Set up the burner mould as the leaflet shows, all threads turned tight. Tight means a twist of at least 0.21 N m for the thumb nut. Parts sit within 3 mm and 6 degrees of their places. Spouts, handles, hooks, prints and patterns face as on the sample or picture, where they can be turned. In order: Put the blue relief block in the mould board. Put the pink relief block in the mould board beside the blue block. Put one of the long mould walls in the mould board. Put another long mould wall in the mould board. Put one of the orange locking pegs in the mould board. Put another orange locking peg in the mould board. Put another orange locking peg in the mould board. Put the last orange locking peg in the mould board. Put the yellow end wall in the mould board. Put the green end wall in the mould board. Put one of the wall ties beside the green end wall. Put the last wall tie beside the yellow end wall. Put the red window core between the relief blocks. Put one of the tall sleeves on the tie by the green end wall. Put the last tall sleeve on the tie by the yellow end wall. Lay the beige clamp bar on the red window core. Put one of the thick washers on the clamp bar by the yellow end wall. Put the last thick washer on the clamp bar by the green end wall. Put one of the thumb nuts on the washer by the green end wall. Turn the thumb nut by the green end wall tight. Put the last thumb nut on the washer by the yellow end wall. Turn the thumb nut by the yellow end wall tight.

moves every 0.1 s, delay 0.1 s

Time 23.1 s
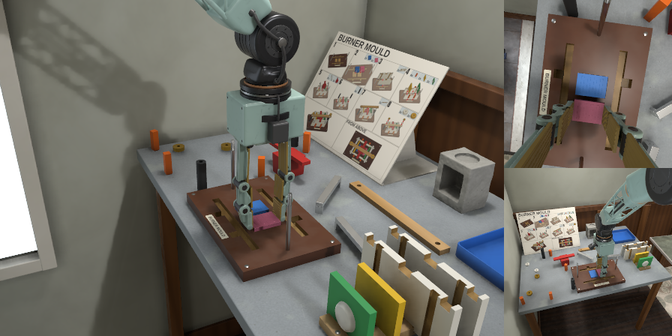C527 R509629464500600500590500543057e427470423

R500502500499500500513
hold
hold
hold
hold
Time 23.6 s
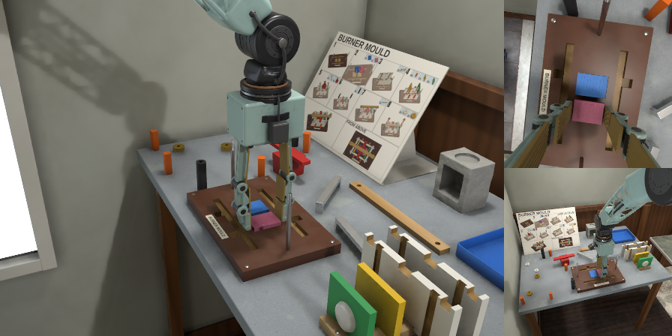C527 R508630464500600499590501543070e427471423

hold
R500496500
R501488500
R501474499
R501461499
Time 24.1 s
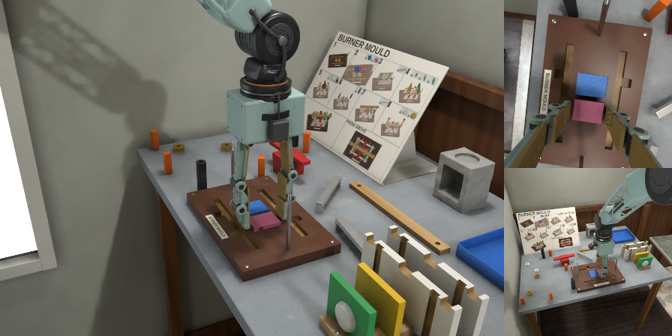C527 R509628464500600499590500543070e426469423

R502452498500500500460
R504448496500500500460
R508449491500500501460
R514451484500500501500
R522464476500500501468
